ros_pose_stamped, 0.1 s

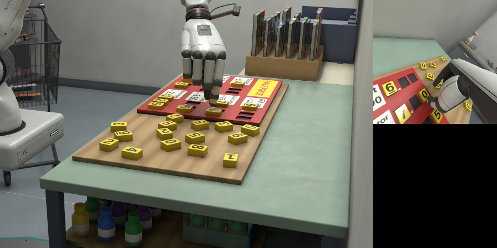R 666 63 939, 1 -2 -100, 42 -91 3, 21, tips 22 37 177, 21 97 178, 9 61 105, -14 57 94, -31 55 84. Base. Camera 950 -1244 1319, -24 91 -33, 96 26 2
pose: {position: {x: 0.6659, y: 0.0625, z: 0.9389}, orientation: {x: 0.977, y: 0.214, z: 0.004, w: 0.013}}
gripper: {position: 0.0208}
thumb: {thumb_x: 0.0215, thumb_y: 0.0368, thumb_z: 0.1767}
index: {index_x: 0.0212, index_y: 0.0965, index_z: 0.1779}
middle: {middle_x: 0.0093, middle_y: 0.0612, middle_z: 0.1045}
ring: {ring_x: -0.0140, ring_y: 0.0570, ring_z: 0.0936}
little: {little_x: -0.0305, little_y: 0.0554, little_z: 0.0843}
base: {forward: 0.0000, left: 0.0000, turn_left: 0.000}

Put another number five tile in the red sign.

pose: {position: {x: 0.6609, y: 0.0183, z: 0.9351}, orientation: {x: 0.948, y: 0.316, z: 0.009, w: 0.017}}
thumb: {thumb_x: 0.0208, thumb_y: 0.0370, thumb_z: 0.1768}
index: {index_x: 0.0215, index_y: 0.0950, index_z: 0.1778}
middle: {middle_x: 0.0092, middle_y: 0.0616, middle_z: 0.1050}
ring: {ring_x: -0.0140, ring_y: 0.0574, ring_z: 0.0936}
little: {little_x: -0.0303, little_y: 0.0556, little_z: 0.0844}
base: {forward: -0.0001, left: 0.0000, turn_left: 0.000}
